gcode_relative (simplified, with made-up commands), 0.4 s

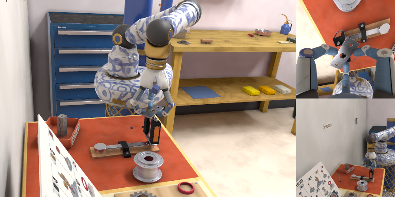R 515 222 128, 0 0 -100, -28 -96 0, 39, tips 0 -28 133, 23 15 132, -22 14 131. Base. Camera 1398 366 555, -91 -16 -39, -21 97 9

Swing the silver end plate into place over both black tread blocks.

G91 G1 X0.9 Y-0.2 Z0.1 A0.1 B0.1 C40.5 S23.5
M100 (index) -1.1 0.9 0.0
